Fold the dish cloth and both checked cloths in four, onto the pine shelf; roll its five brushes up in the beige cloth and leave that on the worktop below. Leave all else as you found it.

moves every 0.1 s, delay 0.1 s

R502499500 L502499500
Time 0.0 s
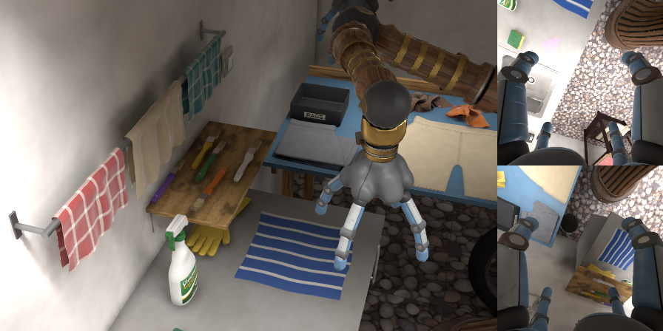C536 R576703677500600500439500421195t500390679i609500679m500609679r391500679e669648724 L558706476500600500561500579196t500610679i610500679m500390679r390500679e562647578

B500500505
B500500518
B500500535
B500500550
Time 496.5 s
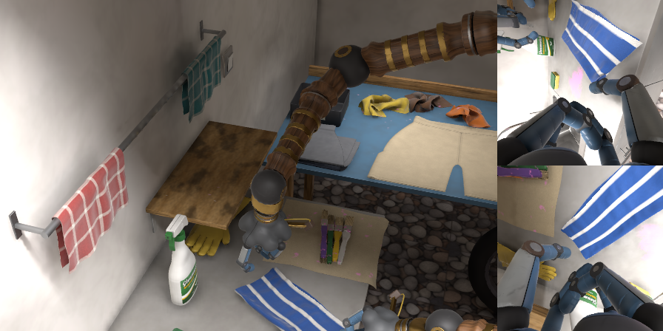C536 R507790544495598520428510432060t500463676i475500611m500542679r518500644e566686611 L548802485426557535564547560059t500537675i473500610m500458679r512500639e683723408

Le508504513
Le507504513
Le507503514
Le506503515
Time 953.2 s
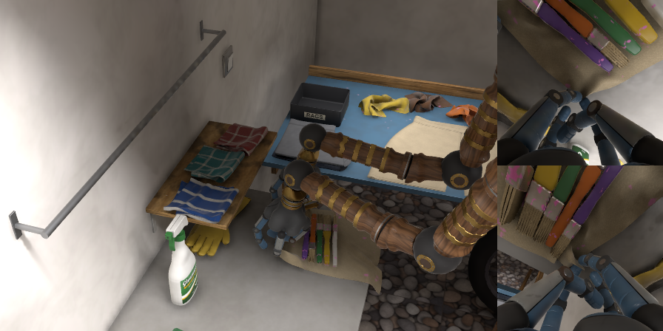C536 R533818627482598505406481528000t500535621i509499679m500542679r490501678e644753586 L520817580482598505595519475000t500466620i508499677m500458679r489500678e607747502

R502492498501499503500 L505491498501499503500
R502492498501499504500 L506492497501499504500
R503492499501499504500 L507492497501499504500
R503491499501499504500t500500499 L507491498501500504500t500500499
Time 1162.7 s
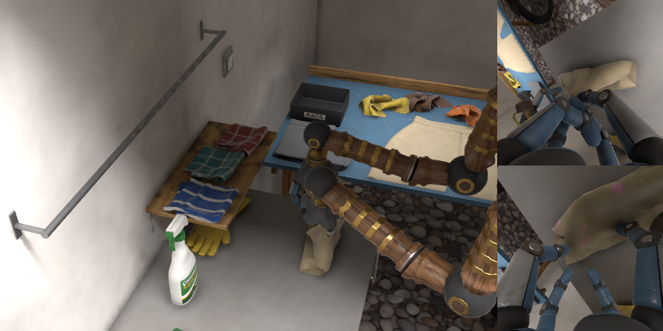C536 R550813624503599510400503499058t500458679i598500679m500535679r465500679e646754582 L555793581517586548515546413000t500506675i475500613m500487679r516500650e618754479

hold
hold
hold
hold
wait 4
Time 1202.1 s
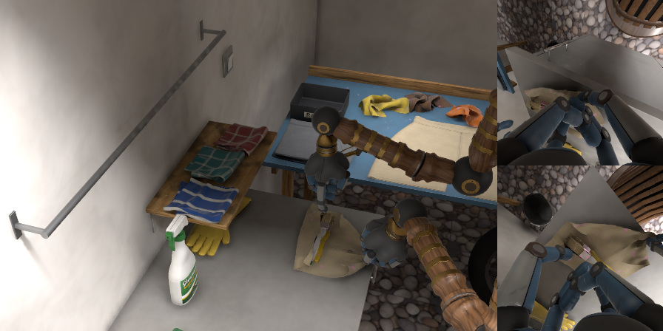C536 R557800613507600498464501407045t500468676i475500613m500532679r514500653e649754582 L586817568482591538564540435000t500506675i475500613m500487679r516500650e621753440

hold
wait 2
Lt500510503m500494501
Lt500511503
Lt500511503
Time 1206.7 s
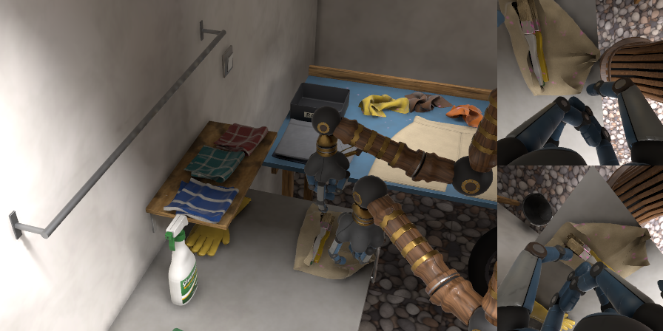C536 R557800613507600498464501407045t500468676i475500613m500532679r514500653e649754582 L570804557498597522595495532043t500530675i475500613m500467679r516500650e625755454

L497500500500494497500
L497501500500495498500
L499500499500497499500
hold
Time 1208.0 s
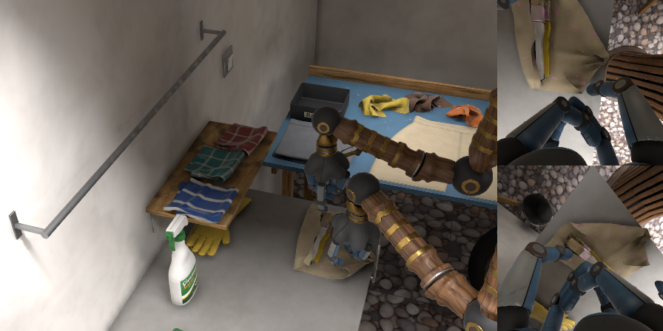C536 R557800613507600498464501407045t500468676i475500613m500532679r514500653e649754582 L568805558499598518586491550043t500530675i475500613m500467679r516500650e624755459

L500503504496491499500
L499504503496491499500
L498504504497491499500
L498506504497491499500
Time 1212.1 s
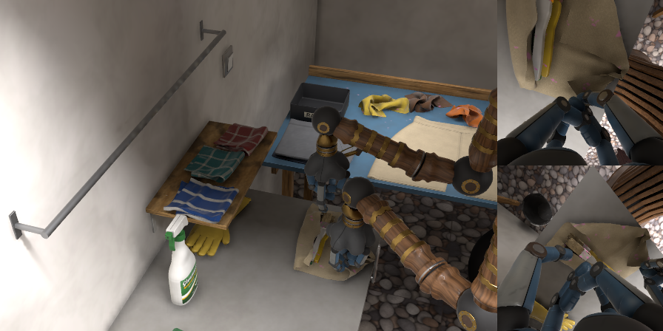C536 R557800613507600498464501407045t500468676i475500613m500532679r514500653e649754582 L566816561497599510577496564000t500504674i475500613m501488679r516500650e623755465

L505494492504513502500
L506495492504514502500
L506496492504514502500e501499482
L506496492504514502500
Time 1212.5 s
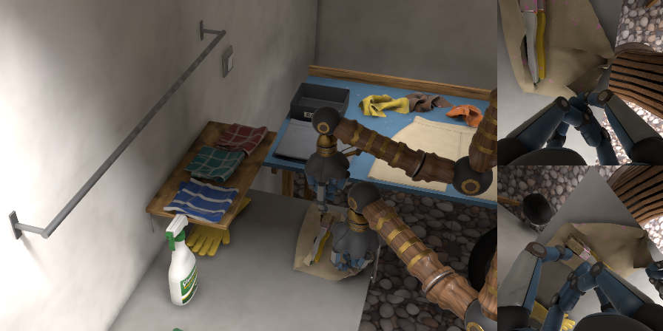C536 R557800613507600498464501407045t500468676i475500613m500532679r514500653e649754582 L568813558496598517588495547000t500504674i475500613m501488678r516500650e625755458

L507497493504513502500
L507497493504512502500
L506498493503512502500
L506498494503511502500
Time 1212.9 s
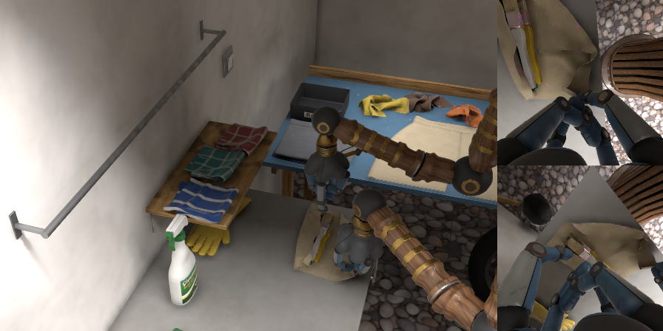C536 R557800612507600498464501407045t500468676i475500613m500532679r514500653e649754582 L570812556497597523595496530000t500504674i475500613m500488678r516500650e625755450

L505499495503509502500
L505499496503508501500
L504499496502507500500
hold
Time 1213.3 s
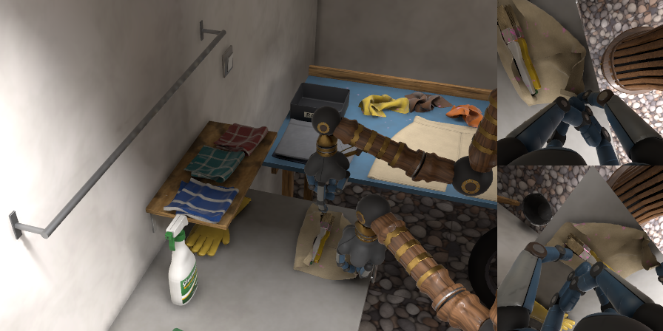C536 R557800612507600498464501407045t500468676i475500613m500532679r514500653e649754582 L573812553499596528599498513000t500504674i475500613m500488678r516500650e626754444

hold
L501500500
hold
L501499499500500501500
L501499499
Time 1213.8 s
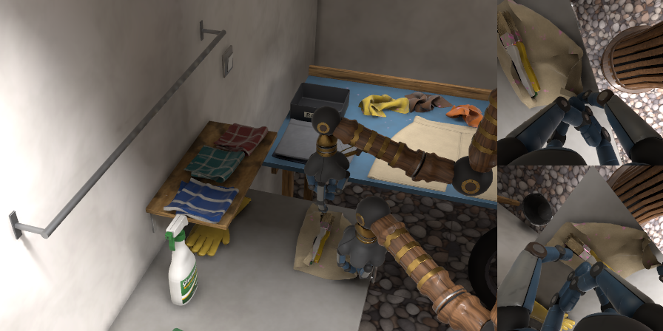C536 R557800612507600498464501407045t500468676i475500613m500532679r514500653e649754582 L573812553500596529599497510000t500504674i475500613m500488678r516500650e626754444

hold
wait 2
Rt500495500m500495499
Rt500489500m500494500
Rt500488500m500494500
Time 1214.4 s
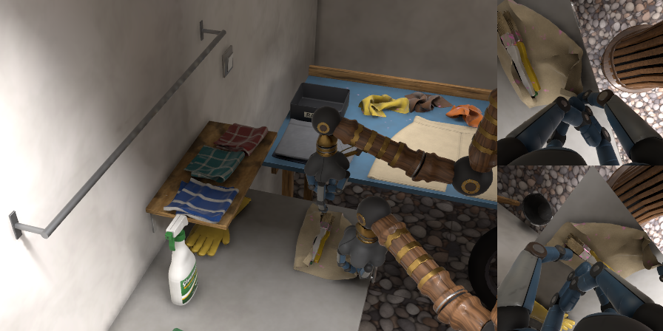C536 R557800612507600498464501407045t500467676i475500613m500531679r514500653e649754582 L573811553499596529600498510000t500504674i475500613m500488678r516500650e627754443

Rt500487500m500494500
Rt500486501m500494500
Rt500486501m500494500
Rm500494500
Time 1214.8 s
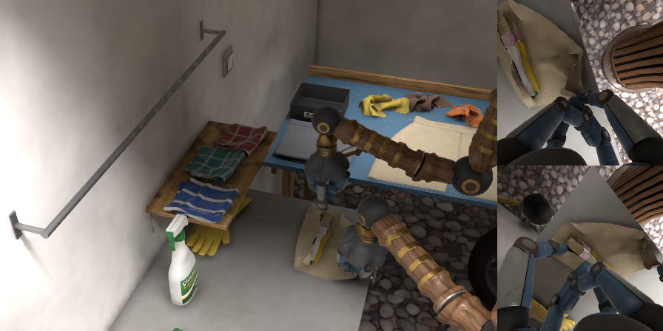C536 R557800612507600498464501407054t500451676i475500613m500524679r514500653e649754582 L573811553499596529600498510000t500504674i475500613m500488678r516500650e627754443

Rt500495500m500495499
hold
hold
Rm500499500
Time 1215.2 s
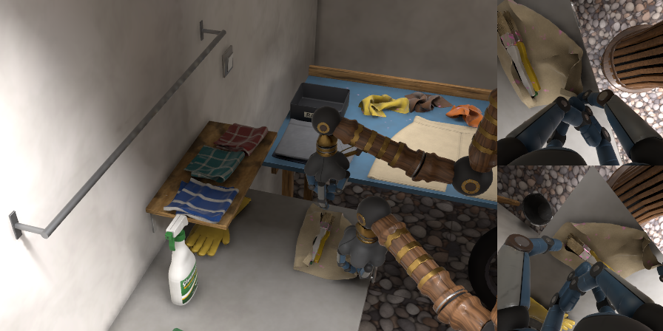C536 R557800612507600498464501407057t500441676i475500613m500518679r514500653e649754582 L573811553499596529600498510000t500504674i475500613m500488678r516500650e627754443

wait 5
Re497500495
hold
hold
hold
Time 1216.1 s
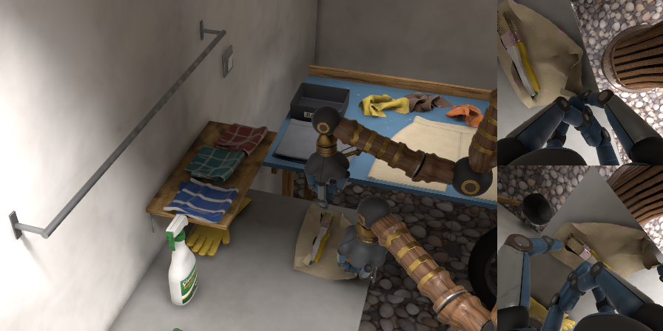C536 R557800613507600498464501407057t500441676i475500613m500517679r514500653e649754581 L573811553499596529600498510000t500504674i475500613m500488678r516500650e627754443

Re497500496
hold
hold
Re497499495
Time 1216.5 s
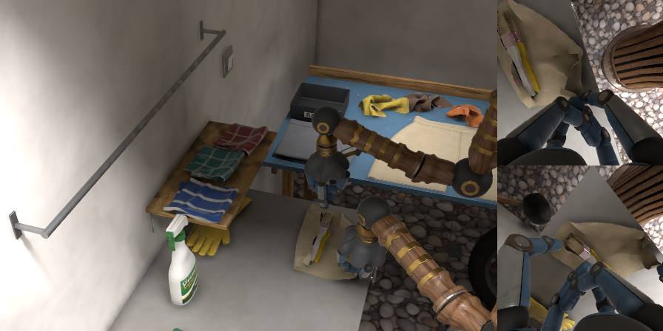C536 R557800612507600498464501407057t500441676i475500613m500517679r514500653e648755580 L573811553499596529600498510000t500504674i475500613m500488678r516500650e627754443

hold
hold
Re496500494
hold
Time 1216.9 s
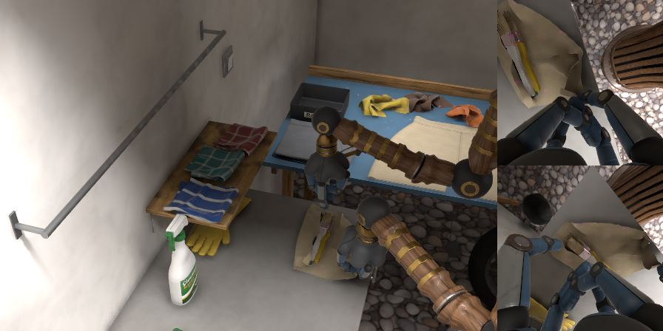C536 R557800612507600498464501407057t500441676i475500613m500517679r514500653e648754579 L573811553499596529600498510000t500504674i475500613m500488678r516500650e627754443

Re496499492
hold
Re495499492
hold
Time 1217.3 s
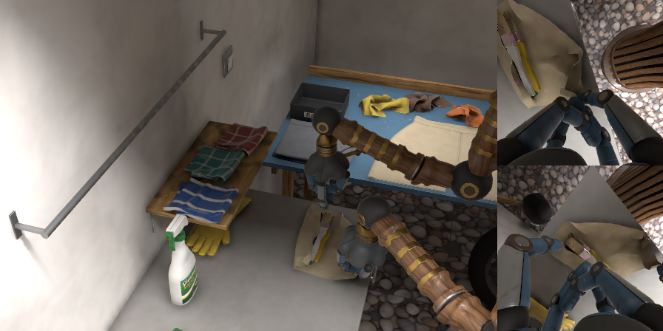C536 R557800612507600498464501407057t500441676i475500613m500517679r514500653e647754576 L573811553499596529600498510000t500504674i475500613m500488678r516500650e627754443

Re495499490
hold
Re493498488
R501499500e492497485
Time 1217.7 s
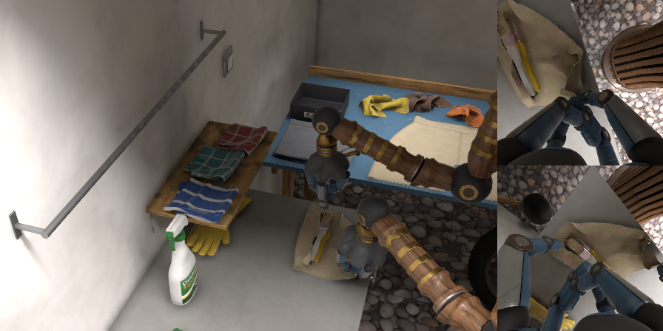C536 R557800612507600498464501407057t500441676i475500613m500517679r514500653e646754573 L573811553499596529600498510000t500504674i475500613m500488678r516500650e627754443

Re491497484
Re491497483
Re490496482
Re489495481
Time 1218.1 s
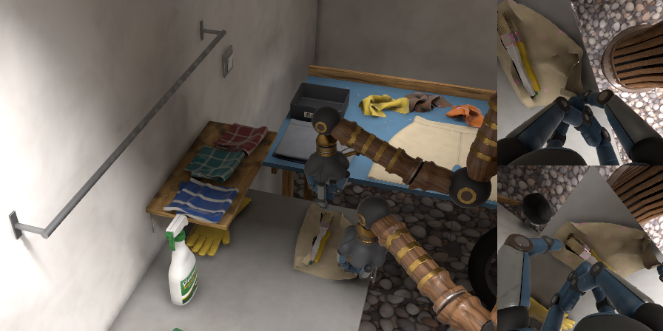C536 R557800612507600498464500407057t500441676i475500613m500517679r514500653e643753567 L573812553499596529600498510000t500504674i475500613m500488678r516500650e627754443

Re489495481
R501499500e488494480
Re487492479
Re486492479
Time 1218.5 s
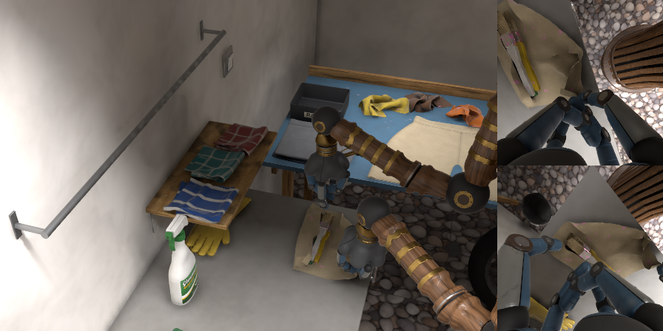C536 R557800612506600498464500407057t500441676i475500613m500517679r514500653e639751559 L573811553499596529600498510000t500504674i475500613m500488678r516500650e627754443

Re486491479 L501500500
Re485490479
Re485490479
Re485489480
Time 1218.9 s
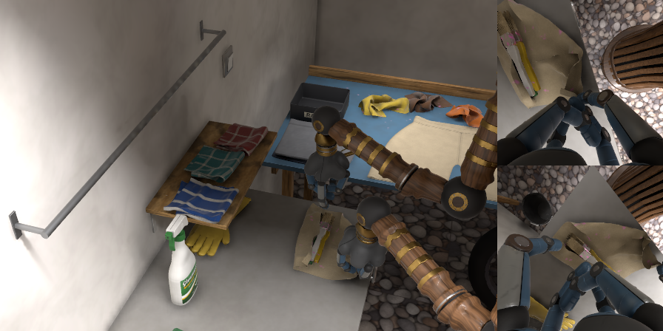C536 R557800612506600498464500407057t500441676i475500613m500517679r514500653e633747549 L573812553499596529600498510000t500504674i475500613m500488678r516500650e627754443

Re484488481
Re484487481
Re483486481
Re483485482
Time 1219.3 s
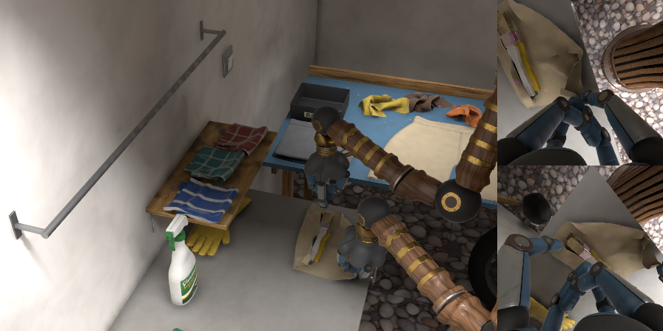C536 R557800612506600498464500407057t500441676i475500613m500517679r514500653e626742541 L573812553499596529600498510000t500504674i475500613m500488678r516500650e627754443

Re483485483
Re482484484
Re481483484
R501500500e481482485
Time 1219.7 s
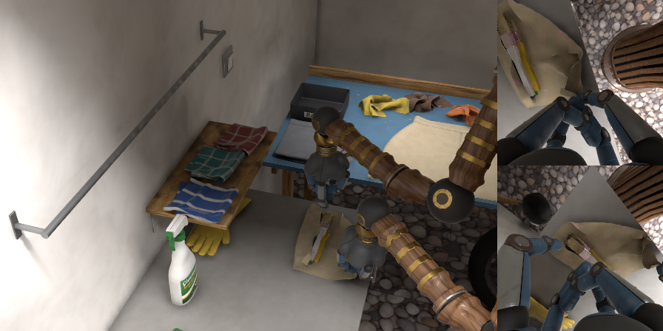C536 R557800612506600498464500407057t500441676i475500613m500517679r514500653e618735533 L573812553499596529600498510000t500504674i475500613m500488678r516500650e627754443

R502500500e483483488
R503499501500503499500e488489494
R503499502500506499500e492494499
R503500503500507499500
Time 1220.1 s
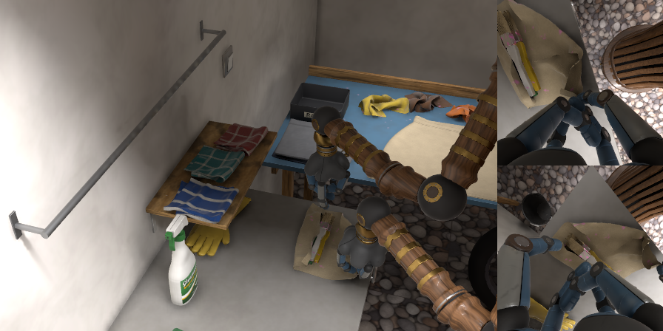C536 R558800613507600498462500407057t500441676i475500613m500517679r514500653e611728528 L573812553499596529600498510000t500504674i475500613m500488678r516500650e627754443

R504499504500508499500
R505499504500508498500
R504500504500509498500
R504500505500510499500
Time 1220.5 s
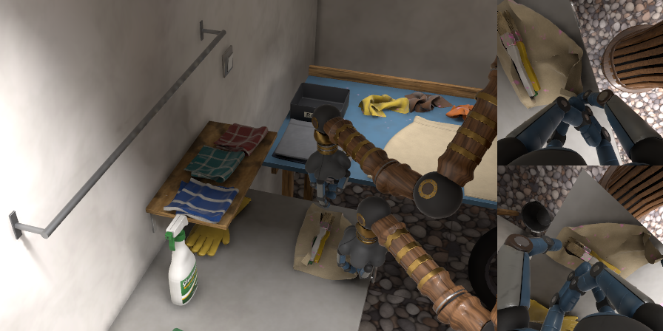C536 R559800614509600497452501412057t500441676i475500613m500517679r514500653e608727528 L573812553499596529600498510000t500504674i475500613m500488678r516500650e627753443

R505500505500510499500
R505500505499511498500e487493503
R505500505499512498500e485492503
R505500505499512498500
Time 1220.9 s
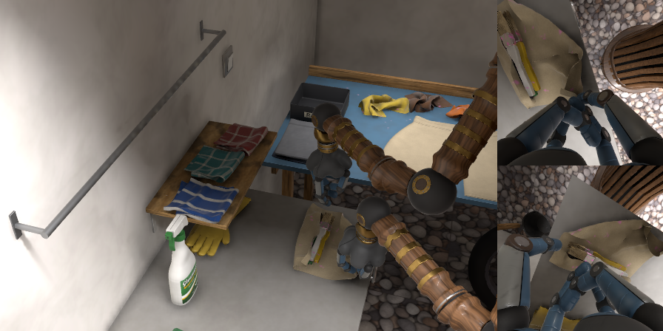C536 R560800616510599494438502421057t500441676i475500613m500517679r514500653e604724529 L573812553499596529600498510000t500504674i475500613m500488678r516500650e627754443

R505500505500513498500
R505500505500514498500
R506500505499514498500
R506500505499514498500
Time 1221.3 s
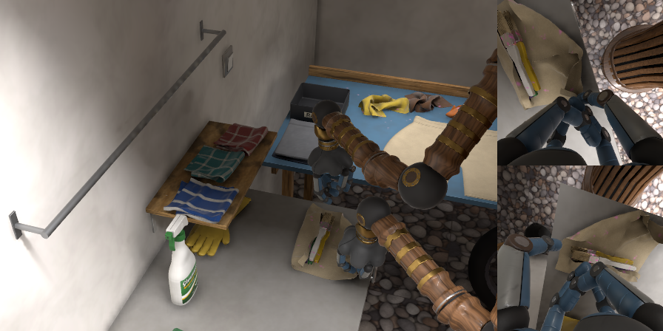C536 R562800618512599491424503436057t500441676i475500613m500517679r514500653e599722531 L573812553499596529600498510000t500504674i475500613m500488678r516500650e627754443

R505501505499514497500
R505501505500515497500e486491507
R505501505500515498500e486490507
R505501505499516498500
